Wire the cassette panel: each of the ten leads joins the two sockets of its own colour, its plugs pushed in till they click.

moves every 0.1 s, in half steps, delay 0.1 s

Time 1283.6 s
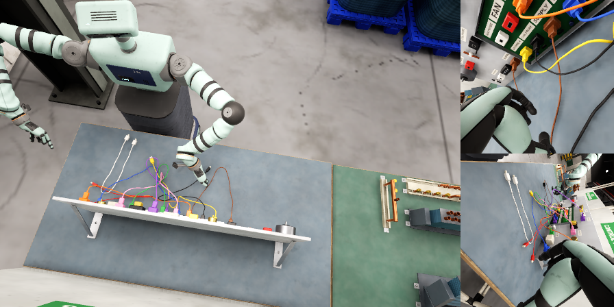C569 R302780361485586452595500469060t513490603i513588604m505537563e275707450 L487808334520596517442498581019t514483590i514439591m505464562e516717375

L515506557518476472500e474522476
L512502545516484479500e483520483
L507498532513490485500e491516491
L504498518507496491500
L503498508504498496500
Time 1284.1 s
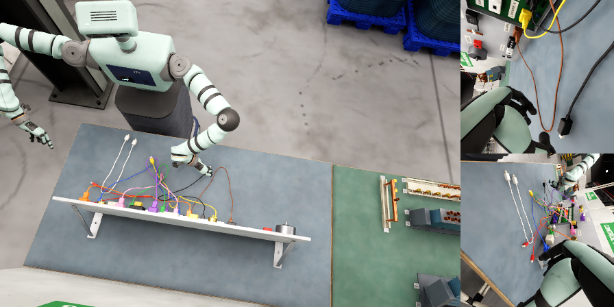C569 R302780360485586452595500469060t513490603i513588604m505537563e275707450 L490810347534587536428500570019t514483590i514439591m505464562e511723371

hold
hold
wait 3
L502498500
hold
hold
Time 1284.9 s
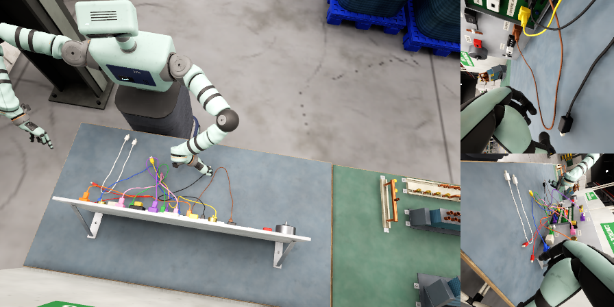C569 R302780360485586452595500469060t513490603i513588604m505537563e275707450 L490810347535586536428500569019t514483590i514439591m505464562e511723370

L500498502
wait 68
L502500504493500507500t500498500i500502500
L504504506483498515500t500495500i500505500
L507510509474496526500
L509514511467494531500
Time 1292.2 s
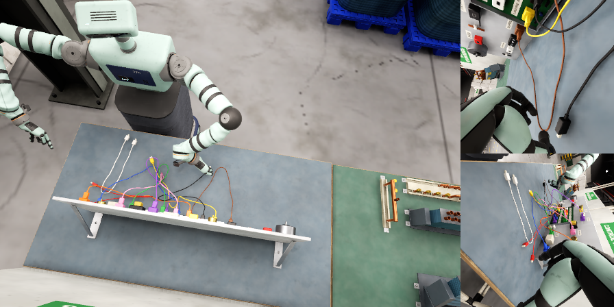C569 R302780360485586452595500469060t513490603i513588604m505537563e275707450 L490811347527592529427500569015t514480590i514442591m505464562e514723373

L507516511463494533500t500499500
L507516511463496533500t501493498i502508497m500500498
L507516511463496533500t501499500i500501500m500500501
L505518512467496531500t501494498i501506498m500500499
L503522508476496520500t500503501i499496502m500500501e527530538
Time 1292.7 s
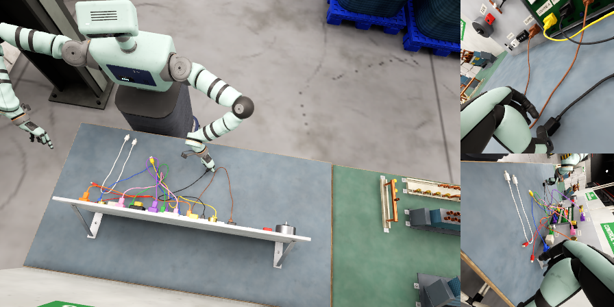C569 R302780361485586452595500469060t513490603i513588604m505537563e275707450 L491816349496600495424500565007t515475590i515447590m505464562e526724387

L502524504487498511500t500501501i500499501e518540529
L502522504t500501501i500500501e509532515
L502516502t500495498i501506498m500500499e500524504
L502506500498500500500t500496500i500504500m500500501
L500500502t500496501i500504501
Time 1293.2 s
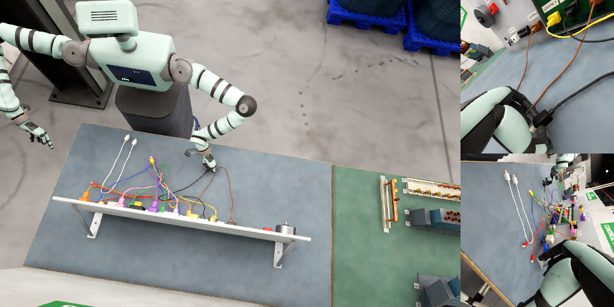C569 R302780360485586452595500469060t513490603i513588604m505537563e275707450 L491822350489599487423500564004t515473589i515449590m505464561e530732393

Lt500502501i500500501
Lt501493496i502508495m500499499
Lt502485491i503515490m500500497
Lt503480488i504517488
Lt502481488i503517488m500500497
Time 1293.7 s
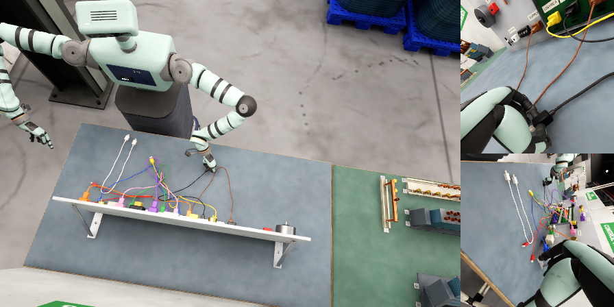C569 R302780360485586452595500469060t513490603i513588604m505537563e275707450 L491823350489598486423500564002t515472590i516451591m505464561e530732393

Lt503479487i504519487m500500497
hold
Lm500500497
hold
hold
Lm500500498
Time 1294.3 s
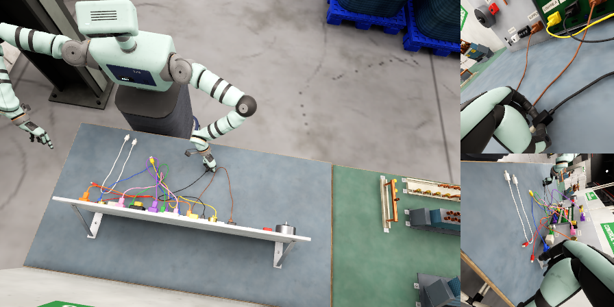C569 R302780360485586452595500469060t513490603i513588604m505537563e275707450 L491822350489598486423500564001t515471590i515451591m505464556e530732393

hold
hold
Lm500499498
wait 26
Le505516512
Le512528525
L500498502e513536531
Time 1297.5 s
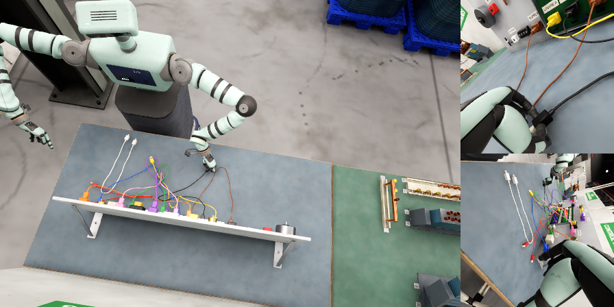C569 R302780360485586452595500469060t513490603i513588604m505537563e275707450 L491822350489598486423500564002t515471590i515451591m505463553e531734394

Le513540535
Le511542537
Le509544537
Le507548540
Le504554544
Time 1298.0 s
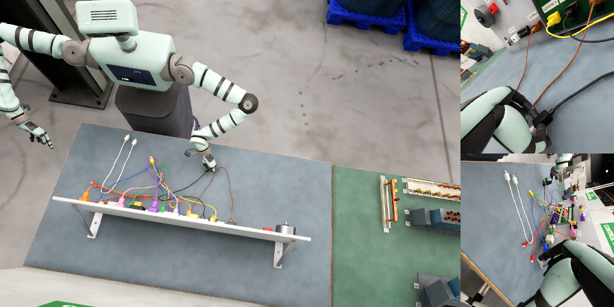C569 R302780361485586452595500469060t513490603i513588604m505537563e275707450 L491822350489598487423500564002t515471591i515451591m505463553e534744404

Le498562548
L500498500e492568553
Rt500505502i500498501 Le486572553
R502494504t500510499i500493500 L502494502498506498500e491544539
R506492505500498500500t500514494i500488494 L500492502498512496500
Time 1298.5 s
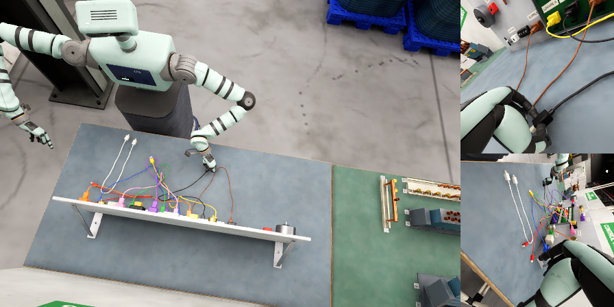C569 R302780361485586452595500469059t513490603i513587604m505537563e275707450 L491822350489598487423500564002t515471591i515451591m505463553e533761418

R511484509500494500500t500513489i500488489 L498486500496524494500
R515478515502492500500t500511488i500489487 L500480500493536493500
R520474518500492500500t500511492i500490492 L506474497491542493500
R522472520500490500500i500494498 L510472495489548493500
R522470518500488500500t500503499i500498500m500500499 L517470489489550493500
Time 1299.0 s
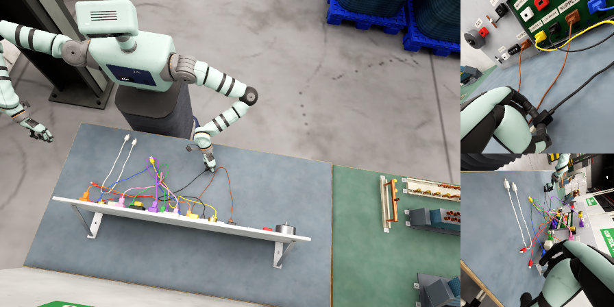C569 R305776363487586451597500474029t513510592i513568592m505537563e276705453 L492818349491598485443507582002t515471591i515451591m505463553e537753421

R524472518500488498500t500501499i500498499m500499500 L523468482487552493500t502479485i505520485
R519474516502490500500t501502499i501496498 L526468480488552495500
R517476517502492500500t501511497i502488495m500500498 L528468478488550499500
R515480513500494500500t502519494i504481492m500500497 L528466478486550501500e498436500
R509486509500494500500t500499500i500501501m500500501 L526466478486552501500
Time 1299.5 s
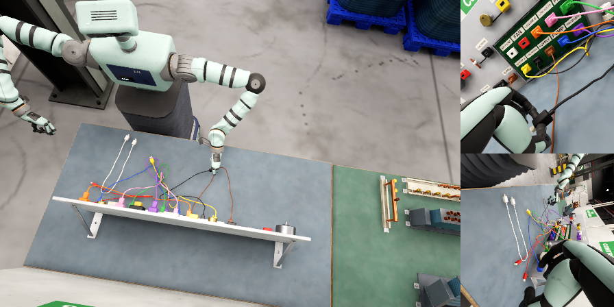C569 R311768368492587451599500484014t514520589i515557589m505536561e277702457 L499809343487597478493521597002t515471591i515451591m505463553e540726422

R504492506t500494502m500500502 L526468478486552503500
L528468478488552503500
L532468479488552503500
L532468479489550507500
L530470477489550509500
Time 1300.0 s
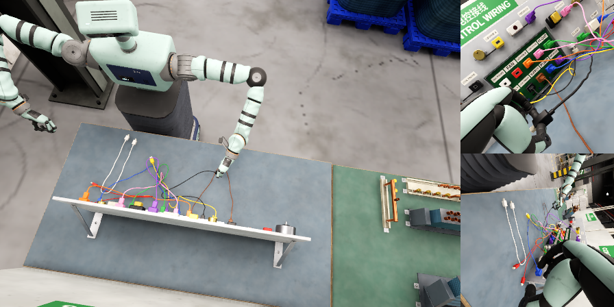C569 R312767369493587451599500486018t514518590i514561591m505536562e277702457 L506802337475594476536532588002t515471591i515451592m505463553e541730427

L528470476489552509500
L528468476491552511500
L528466478493550511500
L526468480495548510500
L524472480497544510500
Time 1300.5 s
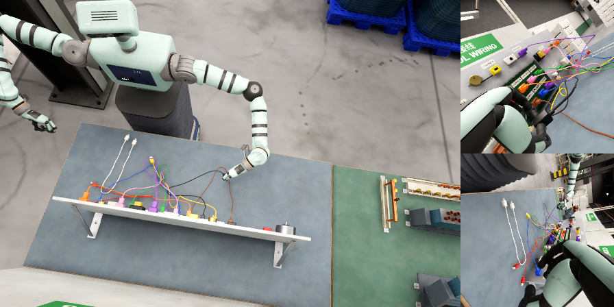C569 R313767369493587451599500486019t514518591i514561591m505536562e277702457 L514794330457589484569544558002t515471591i515451592m505463553e538743416

L519478484497532508500
L509482491499520506500
L504488498500510504500
hold
L498496504
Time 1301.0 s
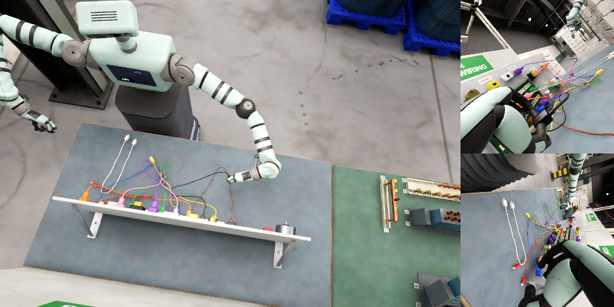C569 R313767369493587451599500486019t514518591i514561591m505536562e277701457 L518789326448585494578551537002t515471591i515451592m505463553e531747398

hold
hold
hold
L498496502
L496496502
L496496504 B500502500
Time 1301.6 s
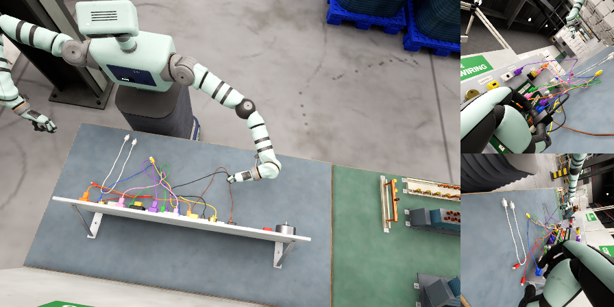C569 R312767369493587451599500486019t514518591i514561591m505536562e277701457 L518789326448585494578550537002t515471591i515451592m505463553e531747398

L494496504 B500503500
L494498503 B500503500
L492498503 B500504500
L490496505 B500505500
L488496505 B500506500
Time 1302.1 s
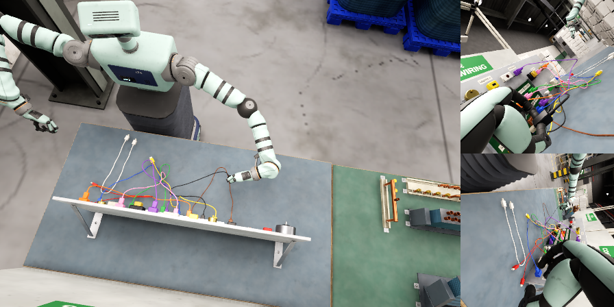C569 R314767369493587451599500486019t514518591i514561591m505536562e279701457 L518789326448585494578550537002t515471591i515451592m505463553e533747399

L486496503 B500507500
L486498503 B500507500
L486498505 B500507500
L482496506 B500508500
L480496506 B500510500
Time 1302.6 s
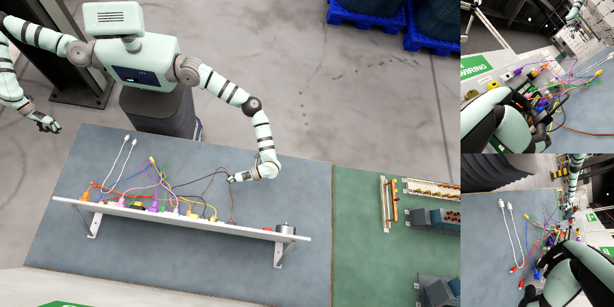C569 R318767368493587451599500486019t514518591i514561591m505536562e283701456 L518789326448585494578550537002t515471591i515451592m505463553e538746401

L480496506 B500510500
L480498506 B500510500
L478496504 B500511500
L476496504t501480486 B500512500
L474496506 B500512500
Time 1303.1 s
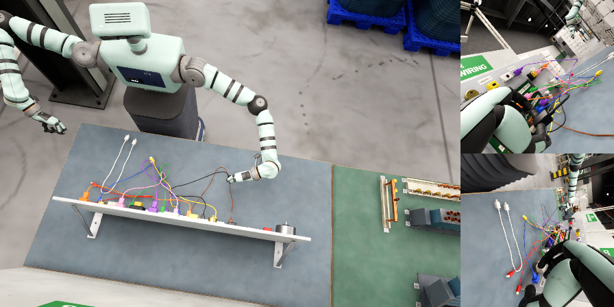C569 R324767367493587451599500486019t514518591i514561591m505536562e288701456 L518789326448585494578550537002t515471591i515451592m505463553e545746403

L474496506 B500513500
L474496506 B500514500
L474498506500502500500 B500514500
L472498506 B500514500
L470496507 B500514500
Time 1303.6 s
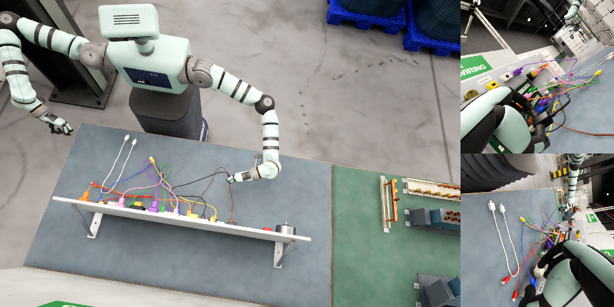C569 R332767366493587451599500486019t514518591i514561591m505536562e297701454 L518789326448585495579550536002t513471590i515451592m505463553e555746404

L471496509 B500515500
L469496509 B500516500
L468496507e499510506 B500516500
L470498507 B500516500
L468498507 B499516500
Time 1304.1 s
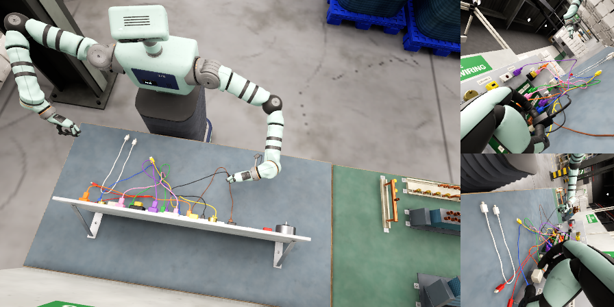C569 R340767365493587451599500486019t514518591i514561591m505536562e304701453 L518789326448585495579550536002t513471590i515451592m505463553e562747405

L466496507 B499516500
L466496507 B500516500
L466496507 B500517500
L466496505 B500517500
L468496507 B500517500
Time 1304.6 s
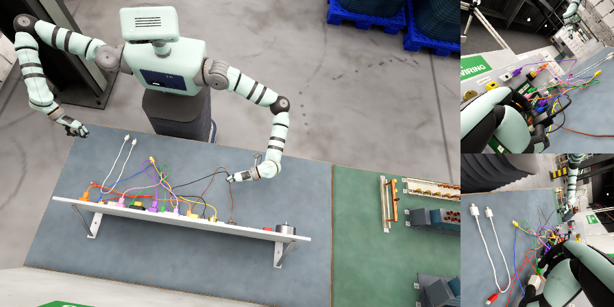C569 R350767364493587451599500486019t514518591i514561591m505536562e315701452 L518789326448585495579550537002t513471590i515451592m505463553e573748404

L466498507 B500517500
L467498509 B500517500
L467496509 B500517500
L466496507 B500517500
L466496507 B500517500
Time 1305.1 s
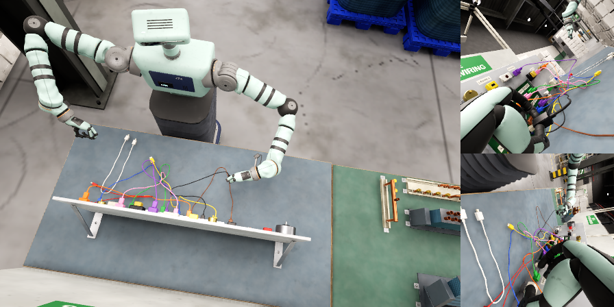C569 R358767363493587451599500486019t514518591i514561591m505536562e322701451 L518789327448585495579550536002t513471590i515451592m505463553e580748403

L466496507 B500517500
L468496507 B500517500
L468498507 B500516500
L468496507 B500516500
L468496507 B500516500
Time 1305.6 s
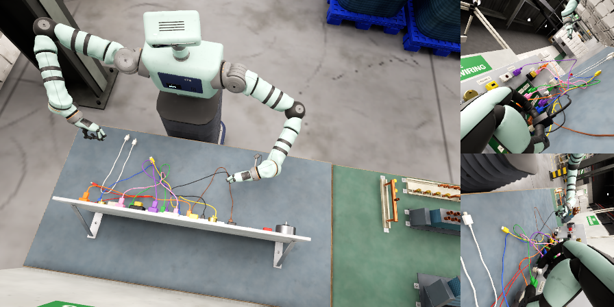C569 R368767361493587451599500486019t514518591i514561591m505536562e331701450 L518789326448585495579550536002t513471590i515451592m505463553e588749400

L468498507 B500516500
L470496507 B500515500
L472496506 B500515500
L472496506 B500514500
L472496506 B500514500
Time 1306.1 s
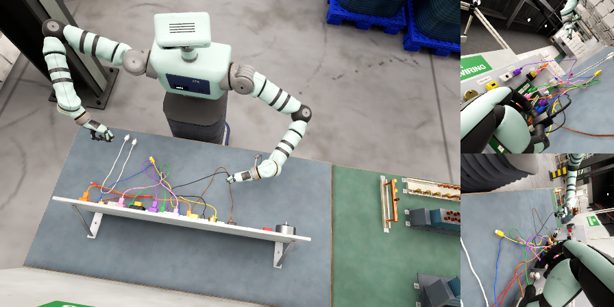C569 R376767360493587451599500486019t514518591i514561591m505536562e340701449 L518789326448585495579550536002t513471590i515451592m505463553e596750396

L474498506 B500513500
L474496506 B500513500
L474496506 B500513500
L478496506 B499512500
L480498506 B499511500
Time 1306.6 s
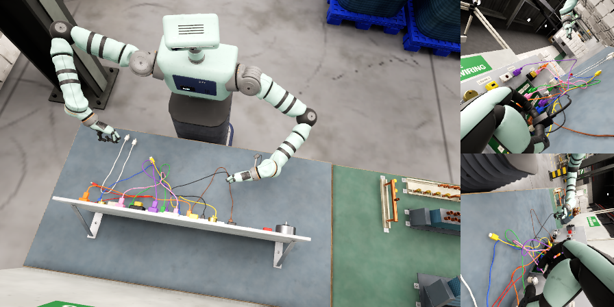C569 R383767359493587451599500486019t514518591i514561591m505536562e348701448 L518789326448585495579550536002t513471590i515451592m505463553e602751392

L478496506 B500511500
L478496506t505480486i505520484 B500510499
L482498504 B500509500
L484498503 B500509500
L484496503 B500508500
